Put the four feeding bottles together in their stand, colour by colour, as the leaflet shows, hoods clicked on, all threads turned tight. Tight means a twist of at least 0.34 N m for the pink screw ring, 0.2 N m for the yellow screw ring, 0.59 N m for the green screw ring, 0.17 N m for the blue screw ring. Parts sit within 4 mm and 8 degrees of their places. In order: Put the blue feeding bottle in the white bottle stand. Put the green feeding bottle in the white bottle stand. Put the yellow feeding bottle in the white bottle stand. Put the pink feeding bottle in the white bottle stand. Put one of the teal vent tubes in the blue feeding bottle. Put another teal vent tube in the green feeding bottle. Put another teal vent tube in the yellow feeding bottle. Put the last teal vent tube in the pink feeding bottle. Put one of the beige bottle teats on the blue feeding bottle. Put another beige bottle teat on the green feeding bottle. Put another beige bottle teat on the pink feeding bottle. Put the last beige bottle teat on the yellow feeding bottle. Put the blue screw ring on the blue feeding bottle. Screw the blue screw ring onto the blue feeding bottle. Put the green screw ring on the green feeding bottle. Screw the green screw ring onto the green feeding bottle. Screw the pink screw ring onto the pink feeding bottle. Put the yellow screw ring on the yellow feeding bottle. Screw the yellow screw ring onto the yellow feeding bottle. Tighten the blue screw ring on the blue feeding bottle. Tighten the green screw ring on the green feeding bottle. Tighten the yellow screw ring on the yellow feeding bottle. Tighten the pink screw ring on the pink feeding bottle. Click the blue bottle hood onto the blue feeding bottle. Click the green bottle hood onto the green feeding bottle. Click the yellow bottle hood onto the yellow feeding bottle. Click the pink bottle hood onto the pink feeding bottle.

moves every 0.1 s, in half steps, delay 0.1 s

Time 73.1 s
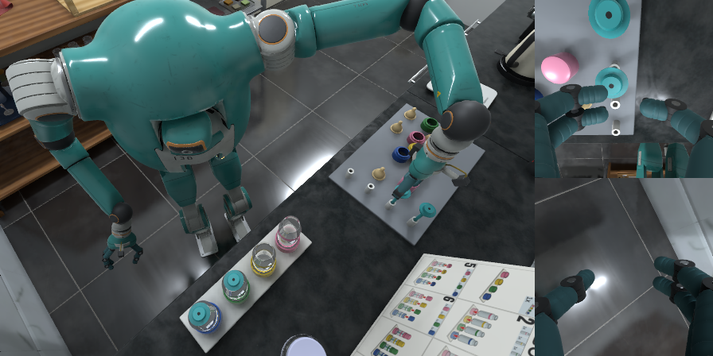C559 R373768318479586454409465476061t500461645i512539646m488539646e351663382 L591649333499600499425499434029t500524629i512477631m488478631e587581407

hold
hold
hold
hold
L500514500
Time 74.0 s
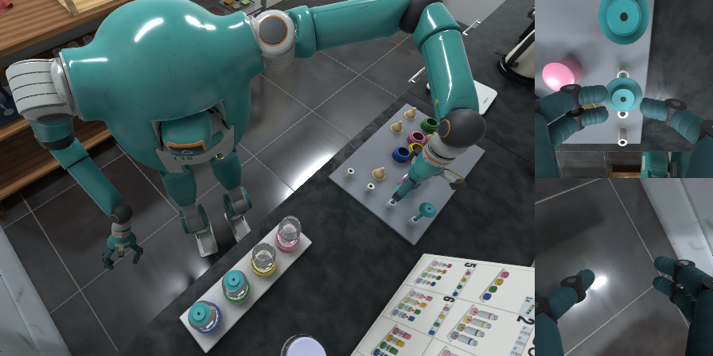C559 R373768318479586454409465476061t500461645i512539646m488539646e351663382 L593656334500600500425500434029t500524629i512477631m488478631e587582407

hold
hold
Lt500495500i500504500m500504500
Lt500494500i500505500m500505500
Li500505500m500505500
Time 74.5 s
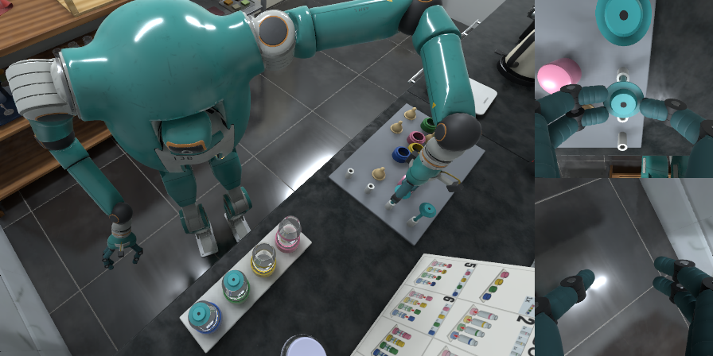C559 R373768318479586454409465476061t500461645i512539646m488539646e351663382 L593658334500600500425500434027t500523629i512478630m488479630e587583406

Lt500497500i500505500m500505500
Lt500503500i500501500m500500501
Lt500500499i500501499m500501499
Lt500498498i500502499m500502499
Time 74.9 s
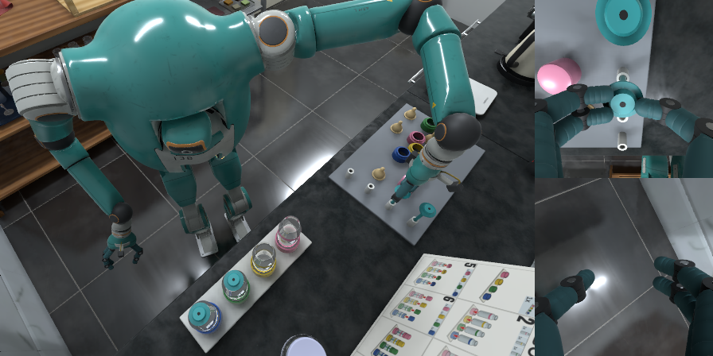C559 R373768318479586454409465476061t500461645i512539646m488539646e351663382 L593658334500600500425500434020t500520629i512483631m488483631e587583406

Lt500496498i500503498m500503498
L500498500
L500486500t500495498i500505498m500504498
L500470500
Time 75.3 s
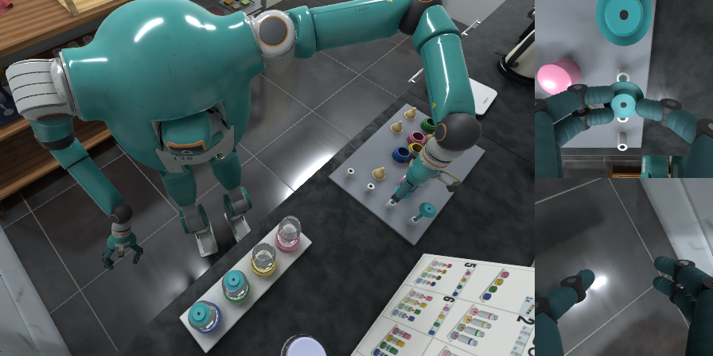C559 R373768318479586454409465476061t500461645i512539646m488539646e351663382 L593658334500600500425500434019t500519629i512483630m488483630e587583406

L500454500
L498446500
L492438498
L480434490
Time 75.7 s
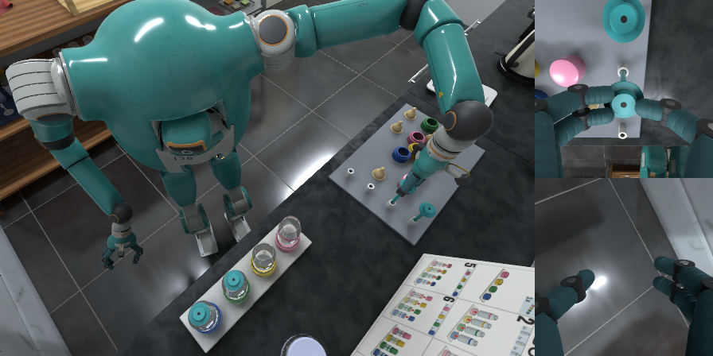C559 R373768318479586454409465476061t500461645i512539646m488539646e351663382 L593649334500600500425500434019t500519629i512483630m488484630e587581408

L450446476500500500500
L418462463e500492462
L398468455e502496448
L388466451
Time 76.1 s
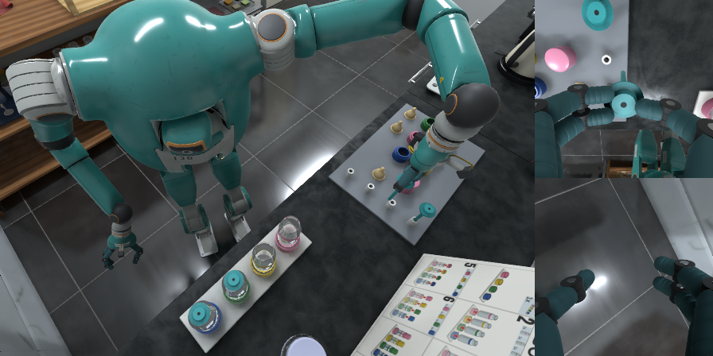C559 R373768318479586454409465476061t500461645i512539646m488539646e351663382 L582637329500600500425500434019t500519629i512483630m488484630e587579404

L388466451
L386466449500500502500
L386468451
L384468449
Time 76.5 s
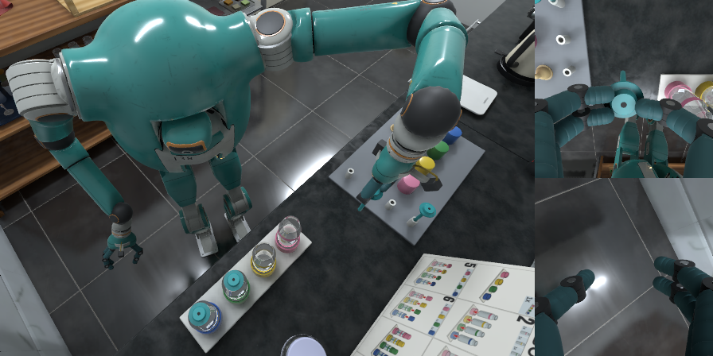C559 R373768318479586454409465476061t500461645i512539646m488539646e351663382 L558630318500600500425500434019t500519629i512483630m488484630e586579386

L386470449e463486398
L388472451
L386482451
L386494451
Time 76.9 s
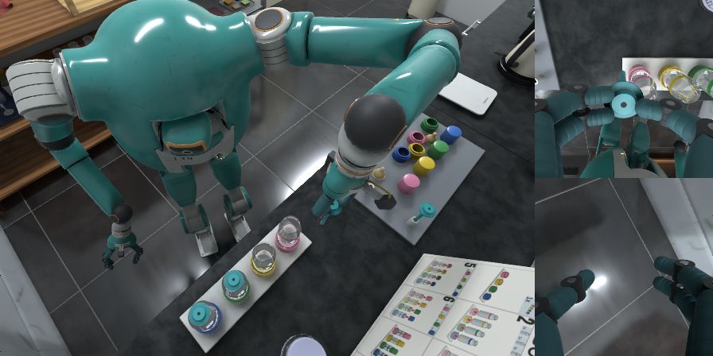C559 R373768318479586454409465476061t500461645i512539646m488539646e351663382 L533623307501600500425500434019t500519629i512483630m488484630e578577364

L392500453
L404500459
L432500469
L458500480
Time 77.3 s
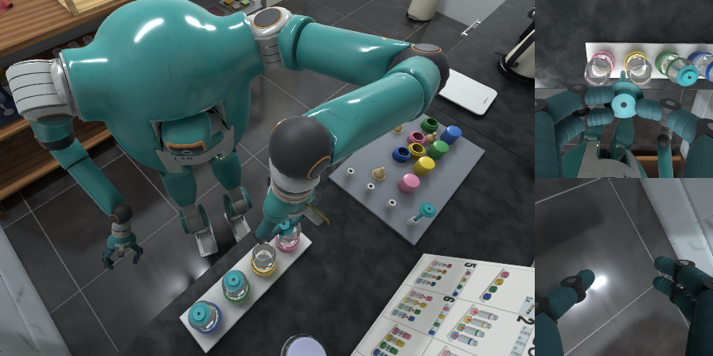C559 R373768318479586454409465476061t500461645i512539646m488539646e351663382 L508622295501600500425500434019t500519629i512483630m488484630e562577342

L482500492500500502500
hold
L500500500
hold
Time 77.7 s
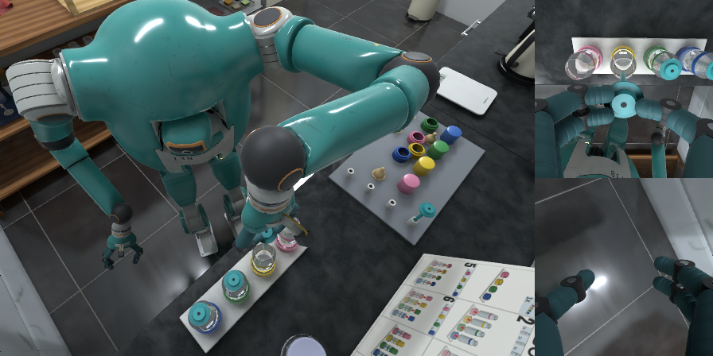C559 R373768318479586454409465476061t500461645i512539646m488539646e351663382 L504622293500600500425500434019t500519629i512483630m488484630e560577340

L500502500
L500514500
L500530500
L500548500498500500500
L502562500e508524502
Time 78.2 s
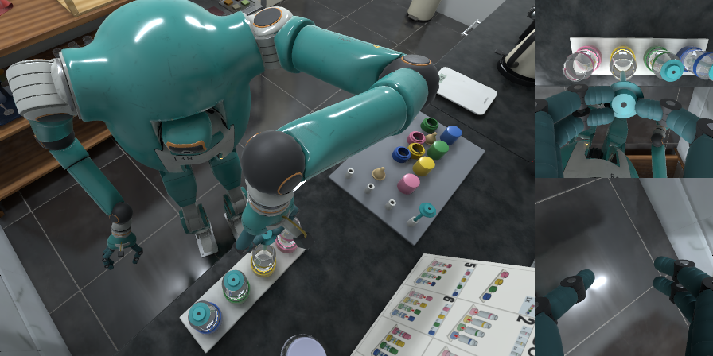C559 R373768318479586454409465476061t500461645i512539646m488539646e351663382 L504625293500600500425500434019t500519629i512483630m488484630e561578340

L502568500
L500566500
L500560500
L500550500
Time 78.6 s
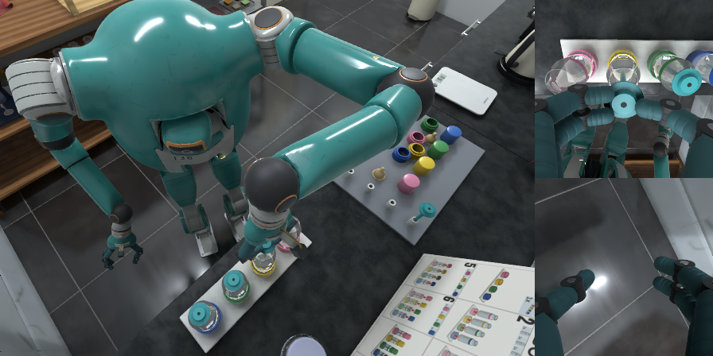C559 R373768318479586454409465476061t500461645i512539646m488539646e351663382 L504639293500600499425499434019t500519629i512483630m488484630e562585340

L500536500
L500528500
L500522500
L500520500
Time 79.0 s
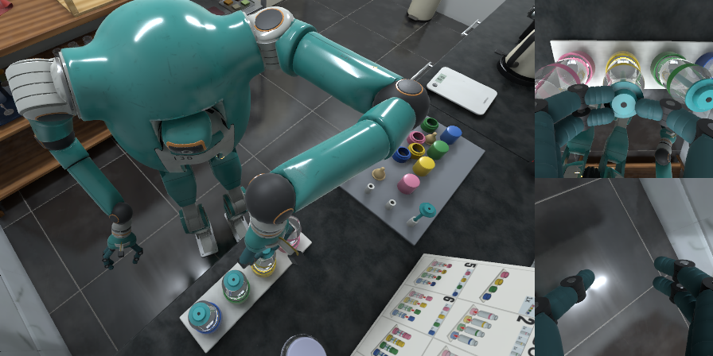C559 R373768318479586454409465476061t500461645i512539646m488539646e351663382 L504648293500600499425499434019t500519629i512483630m488484630e563590339

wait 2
Lt500497499i500504499m500503500
Lt500499500i500501500m500501500
L500500500t500501500i500499500m500499500
L502496500t500502500i500498500m500497500
L502484500t500504500i500496500m500496500
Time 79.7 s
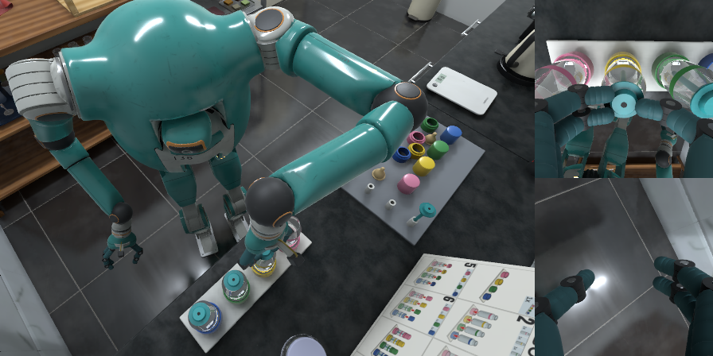C559 R373768318479586454409465476061t500461645i512539646m488539646e351663382 L504650293500600499425499434019t500519629i512483630m488484630e563591339

L504468500t500504500i500495500m500495500
L516458504
L536460510
L570478517
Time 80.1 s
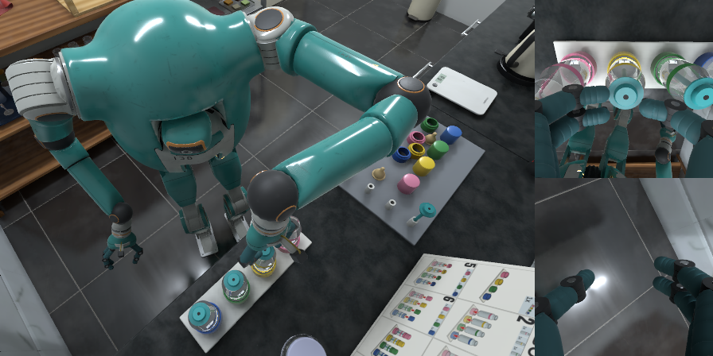C559 R373768318479586454409465476061t500461645i512539646m488539646e351663382 L506644294500600499425499434028t500523629i512479630m488479630e564588341

L600498525
L618510531
L624512531e559496589
L626512531500500498500e549492590
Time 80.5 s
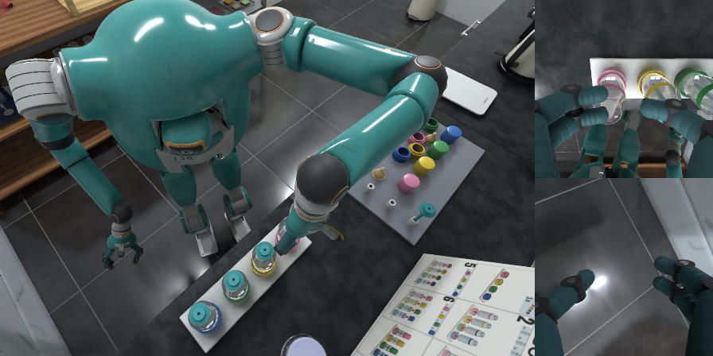C559 R373768318479586454409465476061t500461645i512539646m488539646e351663382 L526643299500600499425499434029t500524629i512478630m488478630e575587355

L626512533
L628510533
L628512533
L626510531
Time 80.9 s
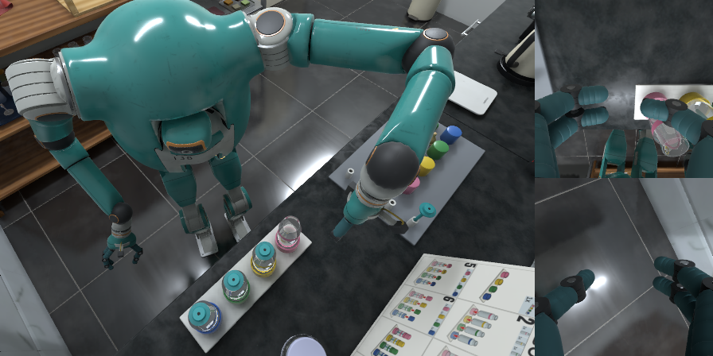C559 R373768318479586454409465476061t500461645i512539646m488539646e351663382 L553645307500600499425499434029t500524629i512478630m488478630e584586375

L626512533
L624512533
L626512533
L618514531e502492530
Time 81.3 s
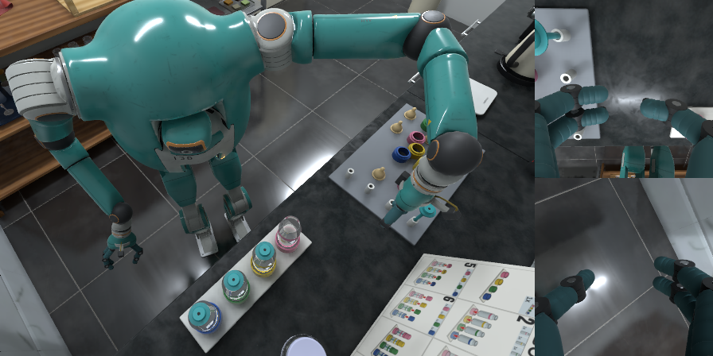C559 R373768318479586454409465476061t500461645i512539646m488539646e351663382 L581647314499600499425499434029t500524629i512478630m488478630e587586389

L604516527e502498514
L574512519500500498500
L546512512
L522504504
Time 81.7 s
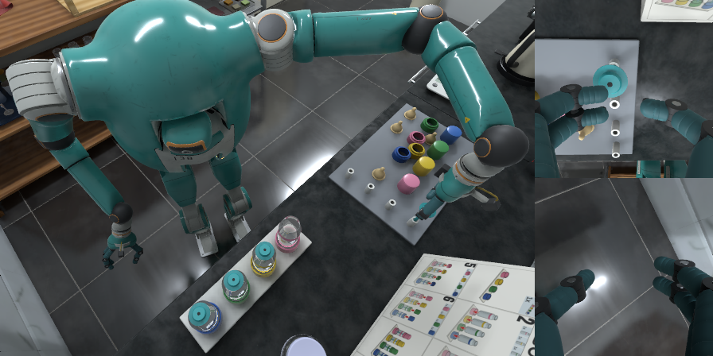C559 R373768318479586454409465476061t500461645i512539646m488539646e351663382 L604651321499600499425499434029t500524629i512478630m488478630e588586393

hold
hold
hold
L500514502
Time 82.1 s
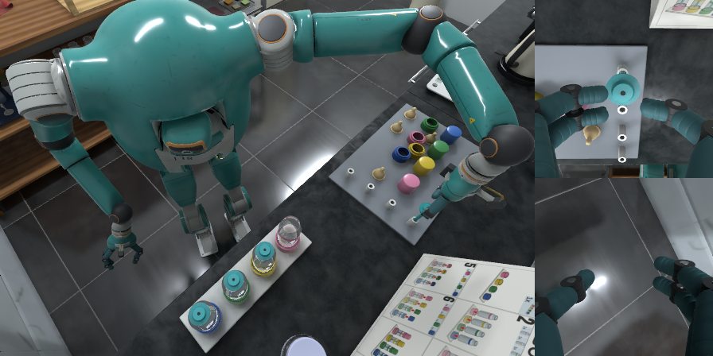C559 R373768318479586454409465476061t500461645i512539646m488539646e351663382 L606651321500600499425499434029t500524629i512478630m488478630e588586393

L500528502
L500530500502500500500
L500524500
L500514500
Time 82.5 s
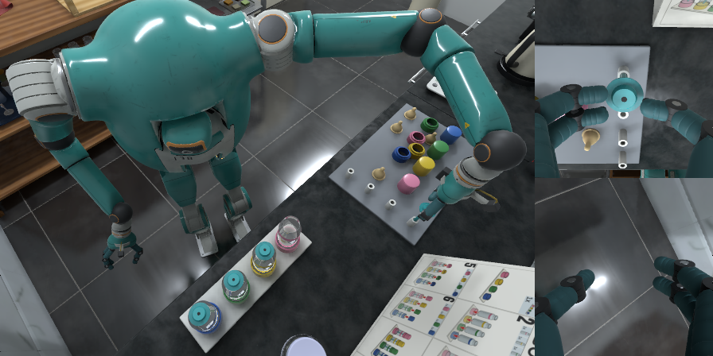C559 R373768318479586454409465476061t500461645i512539646m488539646e351663382 L606656322500600500425500434029t500524629i512478630m488478630e588588393

hold
Lt500500501m500499501
hold
Lt500495500i500504500m500504500
Lt500494500m500505500
Li500504500m500505500
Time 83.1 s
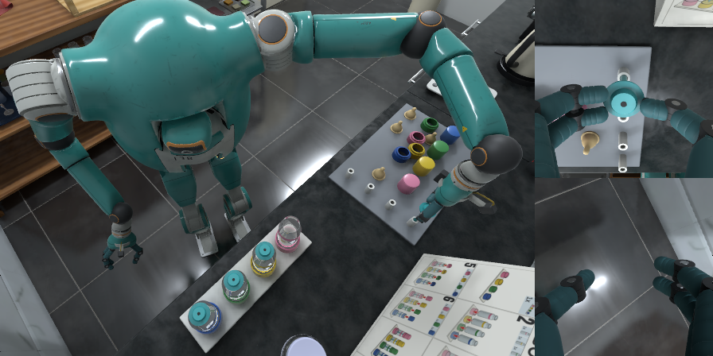C559 R373768318479586454409465476061t500461645i512539646m488539646e351663382 L606658322500600500425500434027t500523630i512479630m488478630e588588393

Lt500497500i500504500m500505500
Lt500501500i500504500m500505500
Lt500501499i500500499m500501499
L500502500t500498498i500501499m500501499
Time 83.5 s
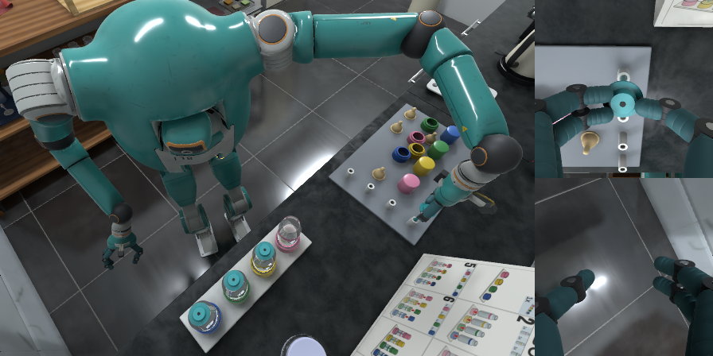C559 R373768318479586454409465476061t500461645i512539646m488539646e351663382 L606657322500600500425500434019t500519630i512483631m488483631e588588393

Lt500495497i500502498m500502498
L500498500t500496498m500502499
L500486500t500495499i500504499m500504499
L500470500
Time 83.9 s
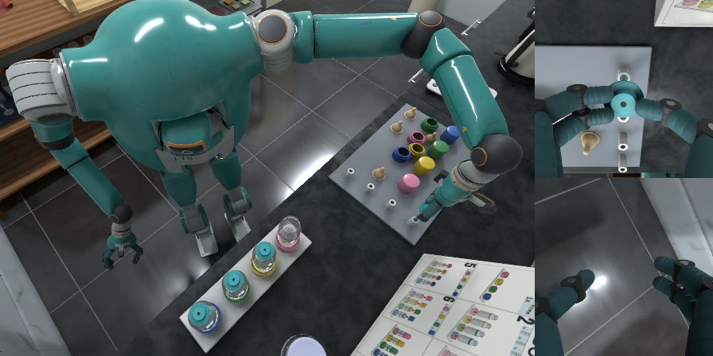C559 R373768318479586454409465476061t500461645i512539646m488539646e351663382 L606658322500600500425500434019t500519628i512483630m488484630e588588393

L500454500i500505499
L498444500t500495498
L490436498
L474436496
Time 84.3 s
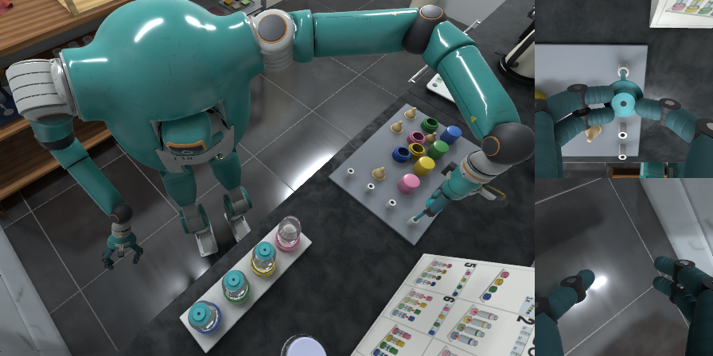C559 R373768318479586454409465476061t500461645i512539646m488539646e351663382 L606648321500600500425500434018t500519629i512483631m488484631e588586393

L440448493
L406464487
L386470485e496482486
L376468483
